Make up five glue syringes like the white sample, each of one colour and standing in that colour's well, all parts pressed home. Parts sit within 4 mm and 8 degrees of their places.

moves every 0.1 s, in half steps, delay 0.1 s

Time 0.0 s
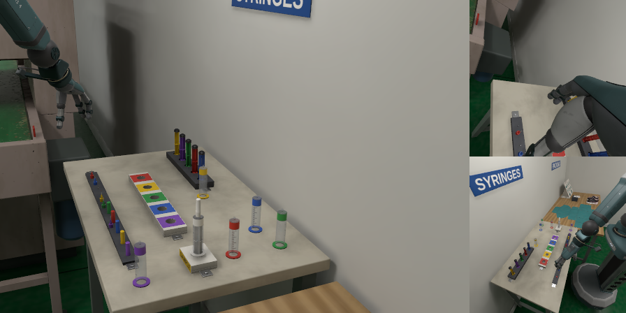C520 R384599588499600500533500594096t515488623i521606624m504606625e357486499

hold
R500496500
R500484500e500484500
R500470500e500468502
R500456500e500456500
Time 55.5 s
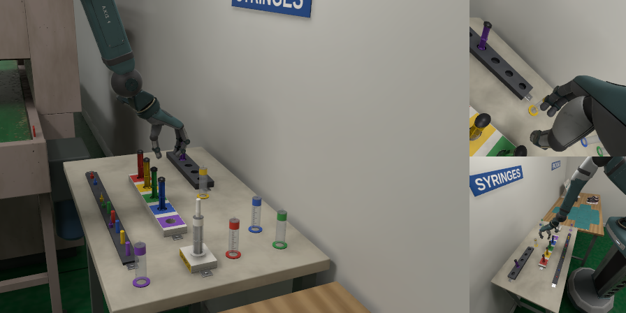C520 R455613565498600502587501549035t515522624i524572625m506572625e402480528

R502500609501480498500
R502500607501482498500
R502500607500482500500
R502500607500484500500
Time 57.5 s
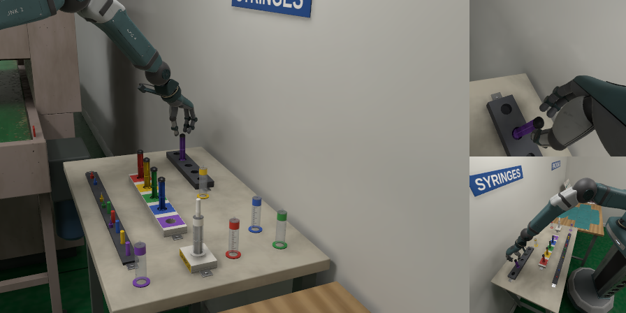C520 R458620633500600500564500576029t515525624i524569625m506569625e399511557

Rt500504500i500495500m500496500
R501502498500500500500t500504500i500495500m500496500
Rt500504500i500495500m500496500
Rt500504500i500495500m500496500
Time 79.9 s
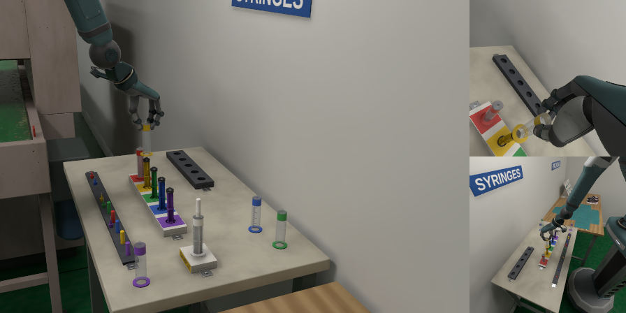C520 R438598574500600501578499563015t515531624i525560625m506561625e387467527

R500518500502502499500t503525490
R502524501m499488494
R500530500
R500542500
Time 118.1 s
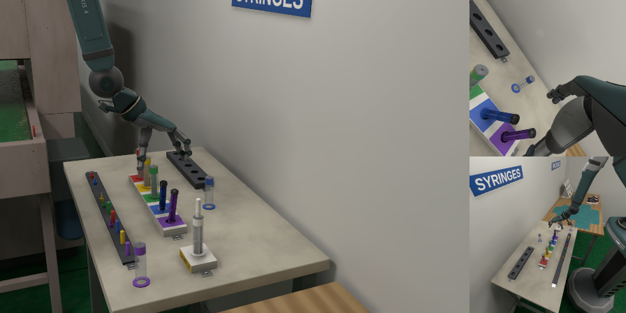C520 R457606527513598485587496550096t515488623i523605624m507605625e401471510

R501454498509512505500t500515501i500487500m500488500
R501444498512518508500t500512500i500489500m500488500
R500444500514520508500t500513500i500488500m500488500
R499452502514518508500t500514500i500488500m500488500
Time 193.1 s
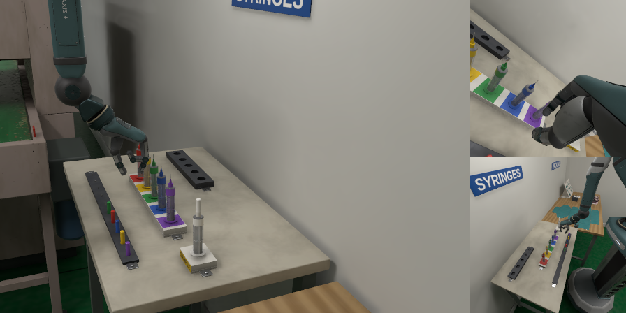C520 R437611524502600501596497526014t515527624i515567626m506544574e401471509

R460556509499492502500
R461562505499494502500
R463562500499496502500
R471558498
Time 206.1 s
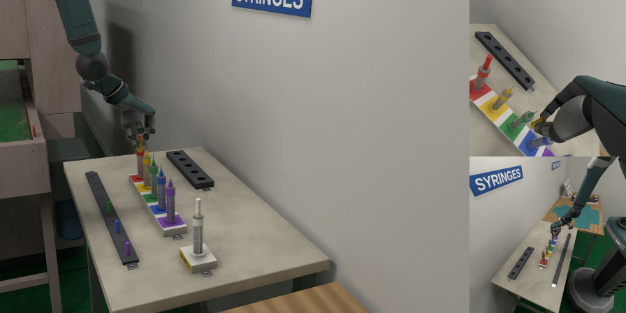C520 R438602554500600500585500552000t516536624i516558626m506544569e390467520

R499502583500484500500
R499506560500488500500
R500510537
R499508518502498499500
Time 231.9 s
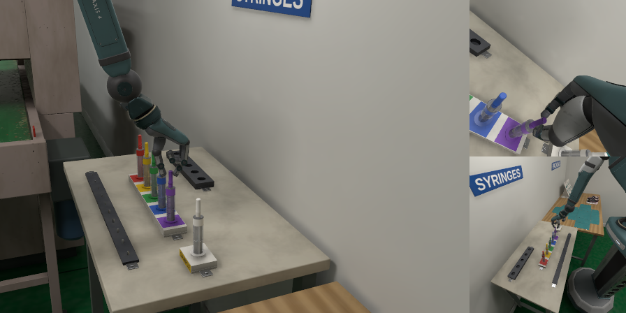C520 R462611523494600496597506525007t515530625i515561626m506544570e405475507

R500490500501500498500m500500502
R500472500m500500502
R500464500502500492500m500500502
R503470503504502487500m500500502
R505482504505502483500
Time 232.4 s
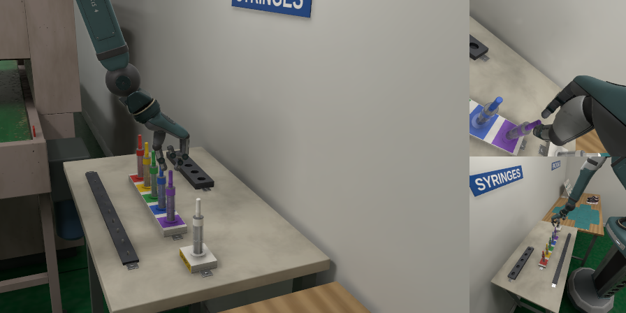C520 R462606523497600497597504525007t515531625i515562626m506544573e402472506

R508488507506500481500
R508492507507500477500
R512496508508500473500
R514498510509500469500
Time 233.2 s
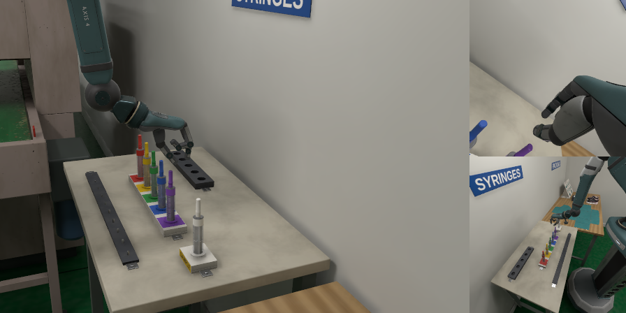C520 R468603526533594507591466523007t515531625i515562626m506544574e407477508

R512508510505500483500
R508506507503500488500
hold
hold
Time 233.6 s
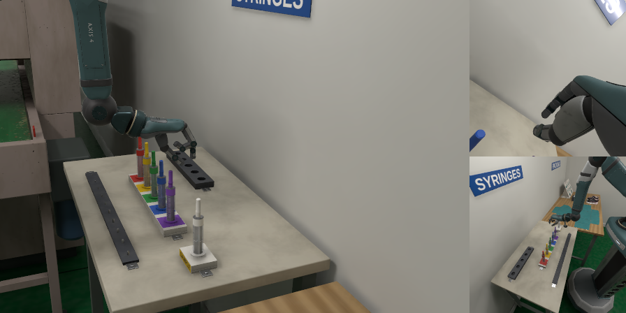C520 R471604528545588511586453521007t515531625i515562626m506544574e412483510

hold
Rt504502500i500505500m500500501
Rt528514496i499521501m499502517
Rt546531484i501552493m498527545
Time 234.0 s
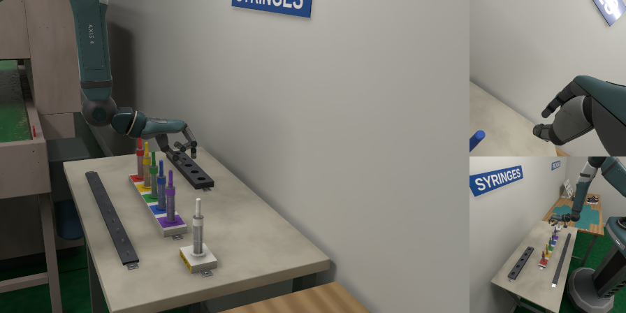C520 R471604528546588511586453521007t517532625i515564626m506544575e412483510

Rt546548468i509570476m496578545
Rt522555457i510555475m498600517
Rt497548461i509532478m500586484
Rt492527476i505512489
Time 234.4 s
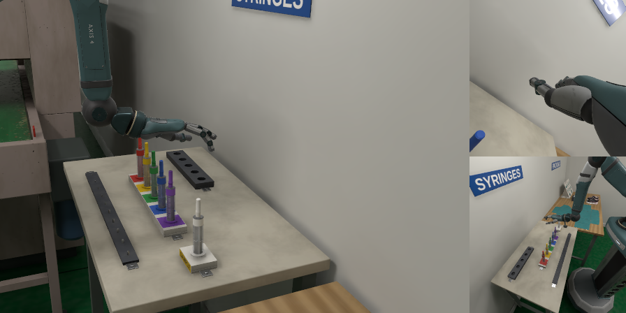C520 R471604528546588511586453521032t568584590i523634606m503627622e412483510

Rt490513490i503507494
Rt494503500i502504496
R500512500t496502501
R500530500
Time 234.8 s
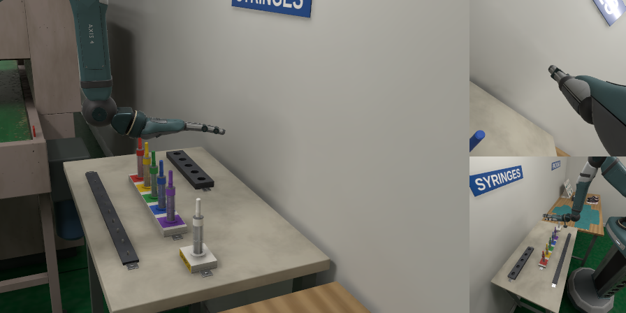C520 R471604528546588511586453521030t557603574i527643597m504653603e412483510

R500552500t501500500i500499500
R500572500t499500500i500499500
R500580500t499500500i500499500
R500576500t498501500i500504495m500500499
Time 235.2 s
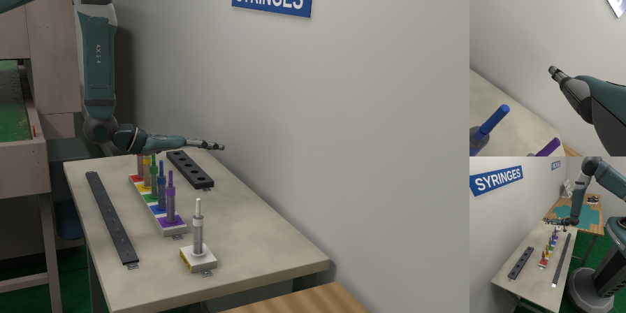C520 R471616528546588511586453521028t557603574i526639603m504653603e418493511

R498560499
R498542499
R500528500t501500500
R500520500
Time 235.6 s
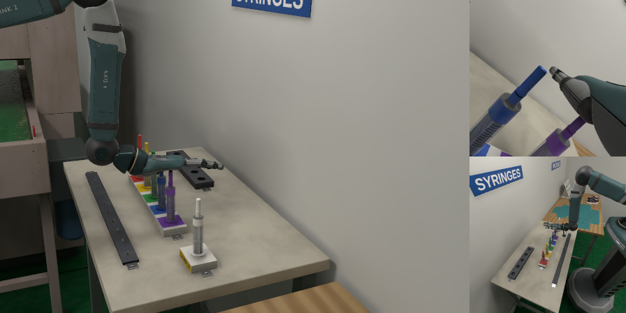C520 R471627528546588511586453521028t555604574i526640601m504653602e424505513

R500514500
R500516500
R500520500t499501500
R499520502
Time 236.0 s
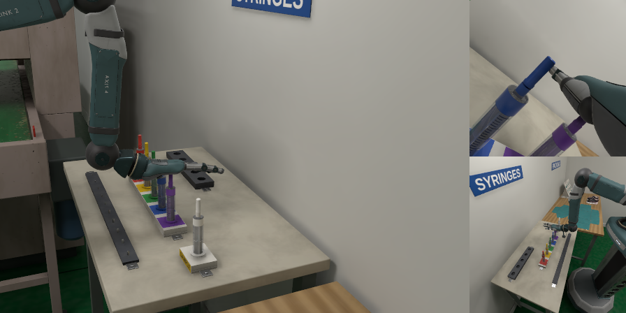C520 R471630528546588511586453521028t557604574i526641601m504653602e425508513

R499522502t499500500
hold
hold
hold
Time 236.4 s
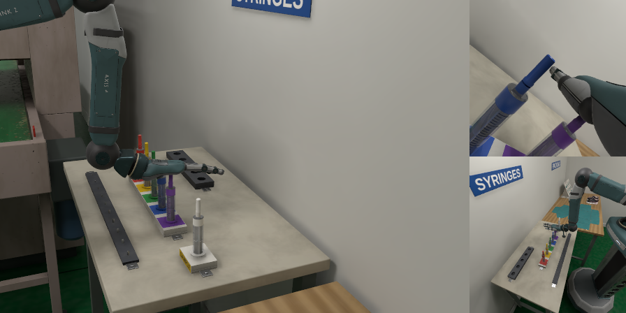C520 R471630528545589510586454522028t555604574i526641601m504653602e425508513

R499508504
R501494504
R500478508
R496462513503498497500
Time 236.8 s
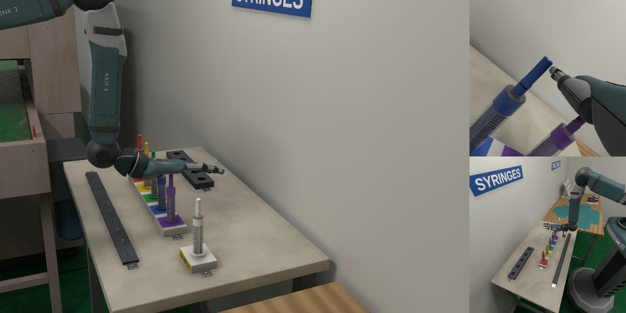C520 R471629528545589510586454522028t556604574i526641601m504653602e424507513

R488452528502494499500
R478454546501490498500i500499500
R470474566501484498500i501503496
R466500573500482500500
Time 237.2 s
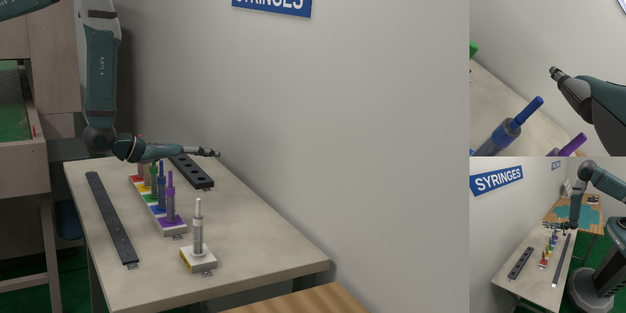C520 R468620535545588514584453526027t556604574i526639602m504653602e420499515

R471524563500484500500
R481538544500490500500
R489540524502494501500i500503496
R495532511
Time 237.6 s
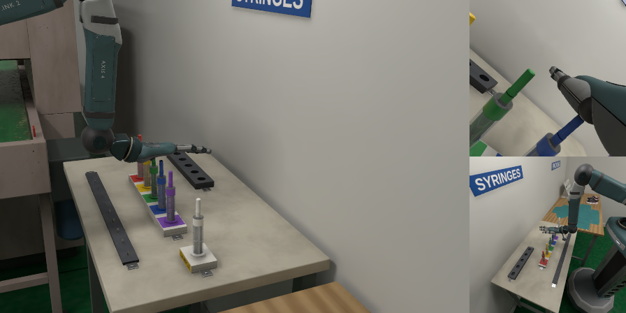C520 R463625546543588518581453534028t556604574i527641601m504653602e419502524

R499522504i500499500
R500516500i500503496
R500514500
R500518500
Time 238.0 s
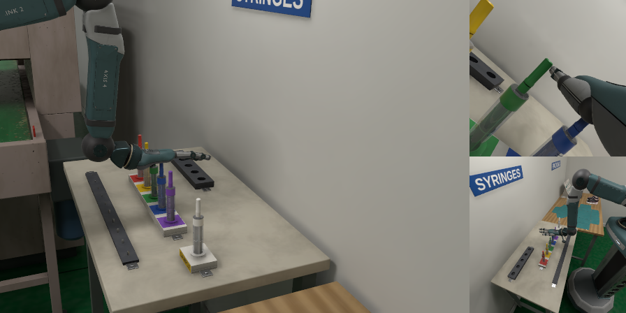C520 R462629547543588518581453534028t556604574i526639602m504653602e420508525

R500520500
R500522500
R500522500i500499500
Ri500503496
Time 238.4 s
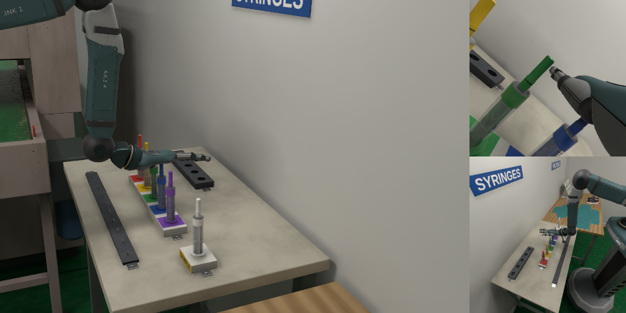C520 R462630547543589517582454535028t556604574i526641600m504653602e421508525

hold
hold
R499508504
R498494506i500499500
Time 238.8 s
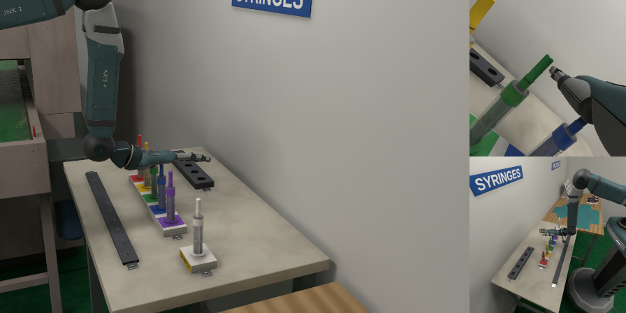C520 R462630546542589517582455535028t556604574i526641600m504653602e421508525

R500478508i501503496
R497466512503498497500i501503496
R486464525503494497500
R479474544501490498500
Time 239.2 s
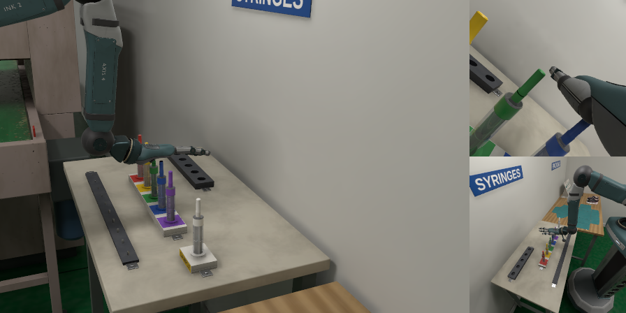C520 R462625548543589518581454535028t556604574i526640601m504653602e419504525

R472488561500484500500
R467496570500482500500
R470510562500486500500
R478524546502488501500
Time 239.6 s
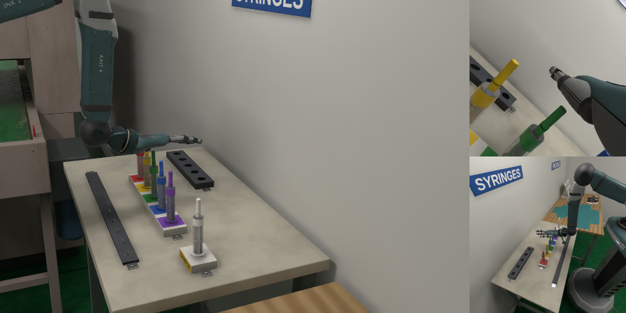C520 R456622561541588523577453544028t556604574i527640601m504653602e414501531

R488530526
R494528513
R497520503
R498516499
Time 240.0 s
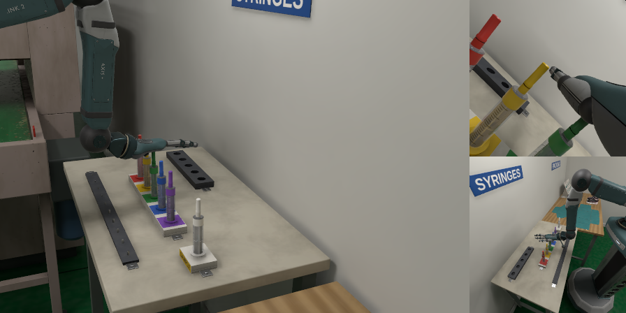C520 R453628566540588525575453547028t556604574i527640601m504653602e414506536

R500514500
R500518500
R500520500
R500522500500500500500
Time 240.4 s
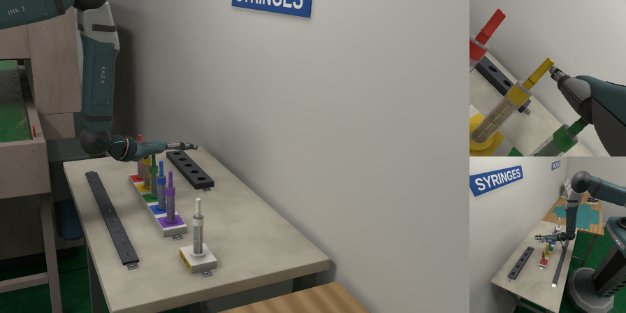C520 R453630566540588525575453547028t556604574i527641601m504653602e415508537

R499522502
hold
hold
R499508502
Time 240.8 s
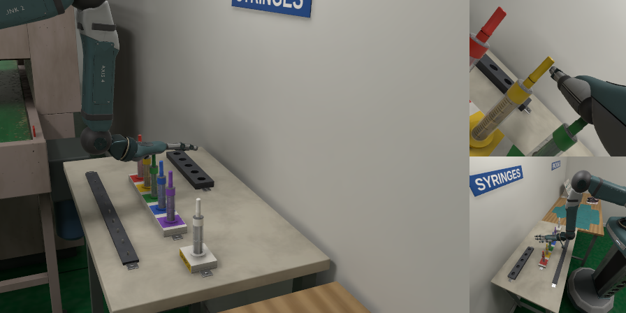C520 R453630565539589524575455548028t556604574i527641601m504653602e415508537

R499494504
R498478508i500499500
R495466511503498497500i500503496
R486466525503494497500
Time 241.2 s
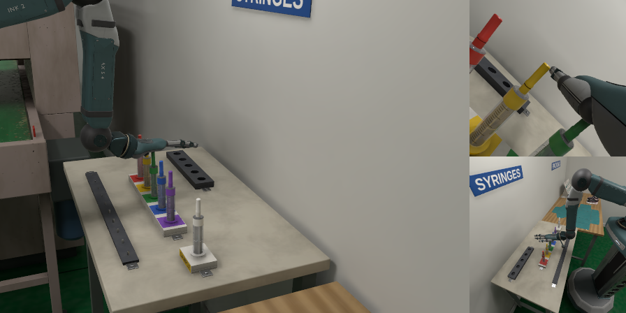C520 R453627566539589525575454547027t556604574i526639602m504653602e414506536

R480474542502490499500
R472486561500486500500
R468496568500484500500
R470512560500486500500
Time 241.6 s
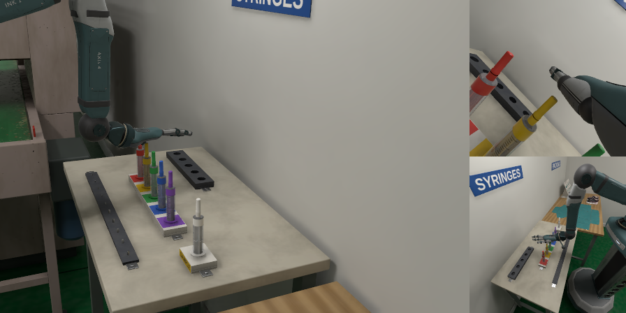C520 R449622576538588528571453553028t556604574i526641601m504653602e409501540

R477524543500490500500i500499500
R488528526500494500500i500503496
R495526511
R497520503
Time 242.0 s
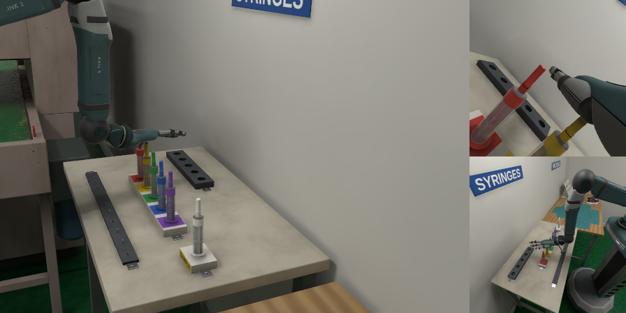C520 R445627583536588530567453558028t556604574i526639602m504653602e407505546

R498516501
R499516502
R500518500i500499500
R500520500i501503496
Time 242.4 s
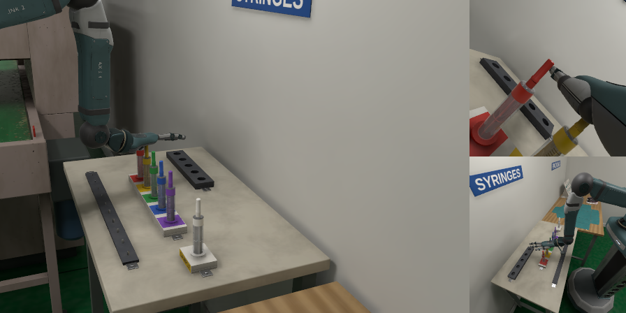C520 R445629584536588531567453558028t556604574i526641600m504653602e407508547

R500522500
R500522500
hold
Ri500499500
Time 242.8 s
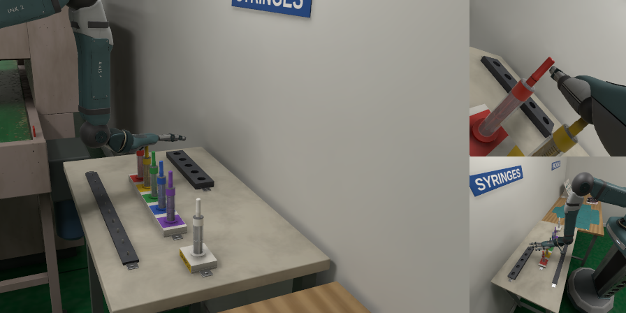C520 R445630583535589529567454558028t556604574i527641600m504653602e407508546

Ri500503496
Ri500503496
R497508503
R496494505
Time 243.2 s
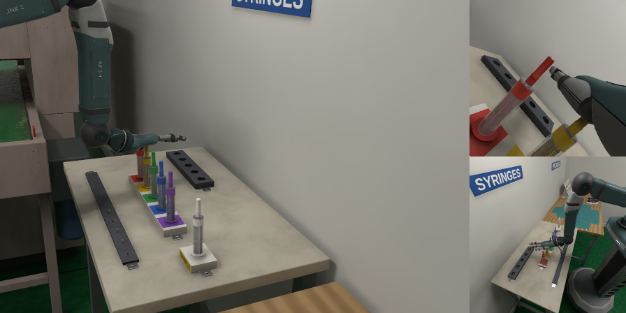C520 R445630583535589529567455559028t556604574i526640601m504653602e407508546

R498478508
R495466511505498497500
R486466525502494499500
R479474544502490499500
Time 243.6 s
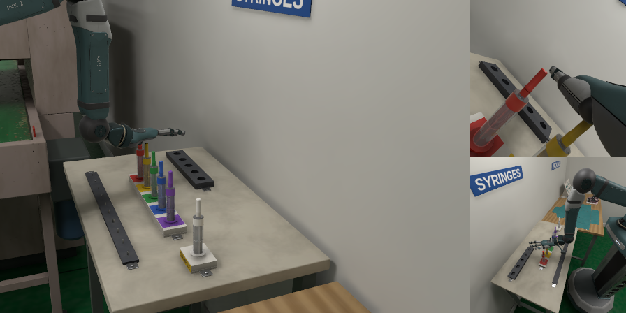C520 R444625585535589531566453559028t556604574i526640601m504653602e406504546

R470486560500486500500
R466496567500486500500
R468510559502486501500
R475524545502490501500
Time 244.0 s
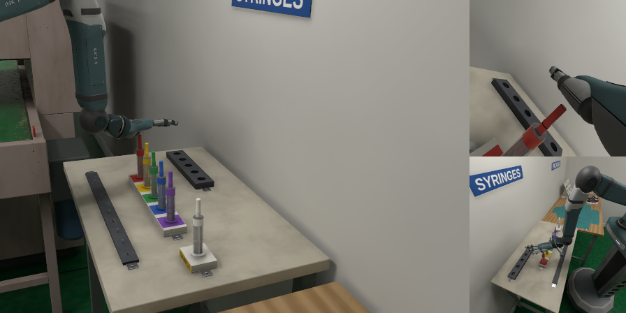C520 R438623597532588534560453564028t556604574i526641601m504653602e400501550

R486528527500494500500
R495528511
R497522503
R500516500
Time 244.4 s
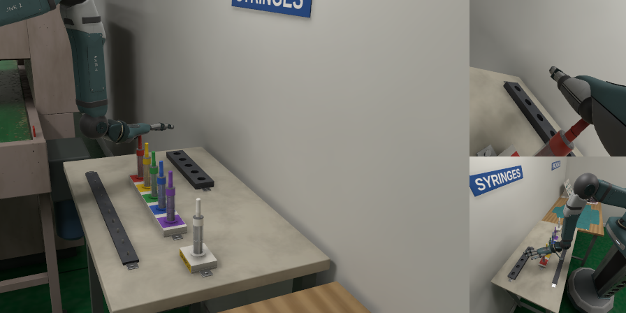C520 R435628602531588535558453567028t556604574i526641601m504653602e399507554

R500514500
R498518499
R498522499
R500522500
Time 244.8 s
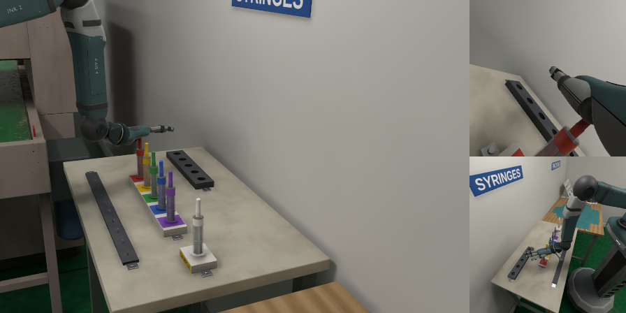C520 R435630602531588535558453567028t556604574i526641601m504653602e399509555

R500522500
R498522501i500499500
Ri500503496
hold
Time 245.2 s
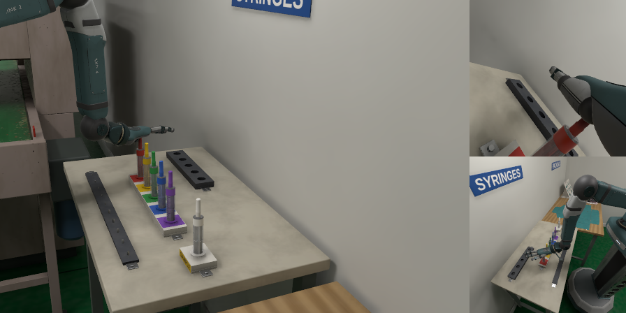C520 R436630602530589534558455568027t556604574i526639602m504653602e399508555

R497520503i501505494
R497508503
R497494503
R497478503i500499500
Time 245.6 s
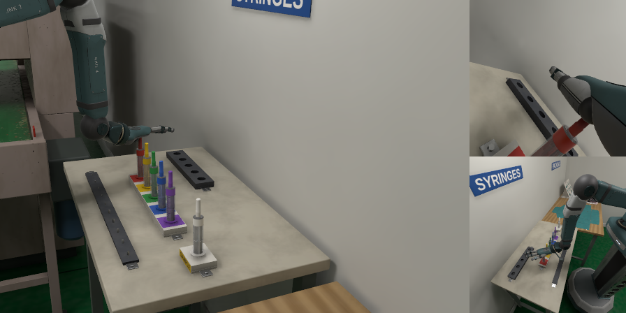C520 R436630601530589533558455568028t556604574i527641600m504653602e399508555

R496458501
R491436495
R485422485i500505494
R477420472
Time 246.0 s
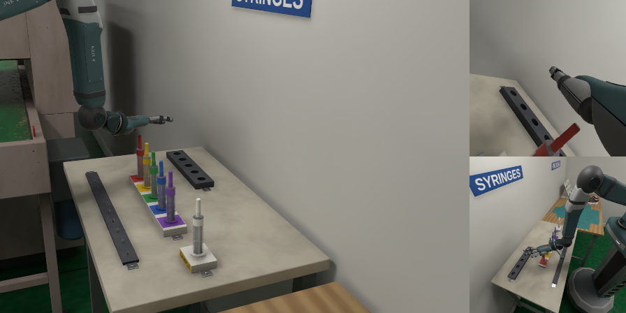C520 R434619601531588535558453567027t556604574i526638604m504653602e397501553

R466426459
R455444445
R449464439
R450484442i500499500
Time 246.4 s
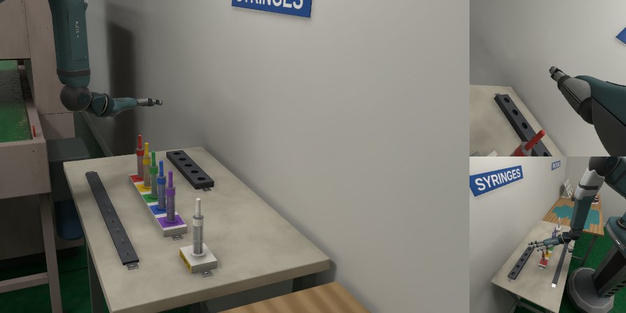C520 R426605591531588535558453566028t556604574i526641600m504653602e392485546

R458496450
R469504462i501503496
R480508475i501505494
R489506486
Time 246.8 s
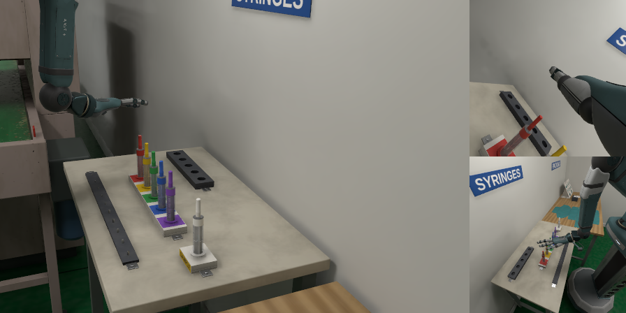C520 R418604582531588535558453566027t556604574i526639602m504653602e391483545

hold
hold
Ri500499500
Ri500503496
hold
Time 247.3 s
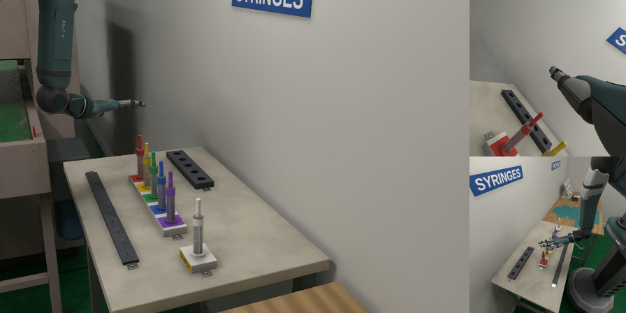C520 R417605581531588535558453566028t556604574i526640601m504653602e391483545

hold
hold
hold
Ri500499500
Ri501502497
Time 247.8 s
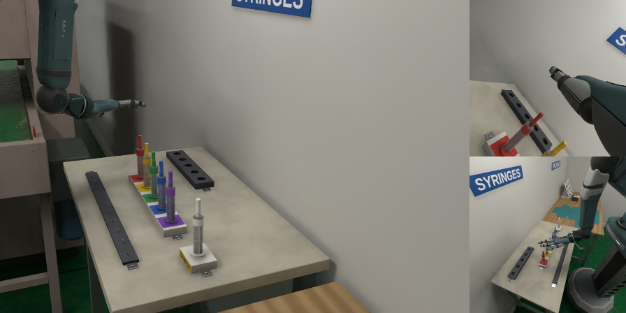C520 R418605581531588535558453566028t556604574i526641600m504653602e391483545

Ri500499500
Ri501504494
hold
hold
hold
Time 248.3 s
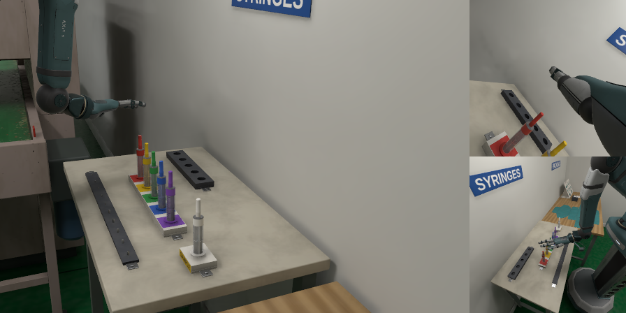C520 R418605581531588535558453566028t556604574i527640601m504653602e391483545

Ri500503496
done
